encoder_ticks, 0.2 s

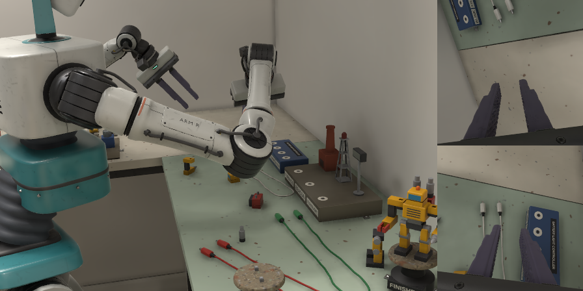R joints 60 30 -44 94 -109 82 -19, 574 -66 931, 31 53 -79, 90 -42 8, 31. L joints 52 49 -36 118 -123 87 -70, 549 209 955, 59 -22 -77, -66 41 -63, 31. Torso joints 299. Base. Camera -328 -1183 1348, 54 78 -31, 81 -59 -5
2730,2386,1551,3119,804,2979,1835,31,2639,2601,1637,3392,644,3036,1247,31,299,0,0,2048

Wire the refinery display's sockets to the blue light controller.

2731,2310,1537,2985,841,2957,1698,31,2641,2601,1638,3392,646,3038,1247,31,298,0,0,2048
